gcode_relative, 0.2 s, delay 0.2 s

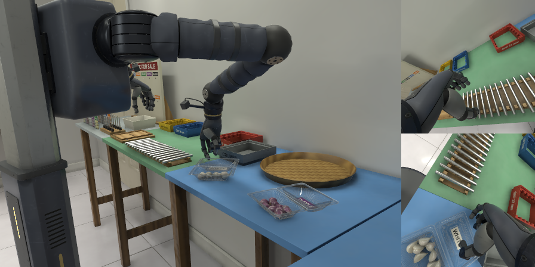R 414 -140 37, -22 -41 -89, 41 78 -47, 39, tips 15 10 115, 15 84 116, 7 44 74, -10 40 66, -22 39 60. L 420 220 185, 0 0 -100, -100 0 0, 60, tips 15 -10 124, 21 -84 125, 4 -84 125, -12 -85 122, -27 -87 109. Camera -387 -807 352, 73 65 -22, 66 -75 -5

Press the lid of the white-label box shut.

T1 G91 G1 X-5.4 Y-3.0 Z3.8 A0.0 B0.0 C0.0 S38.5
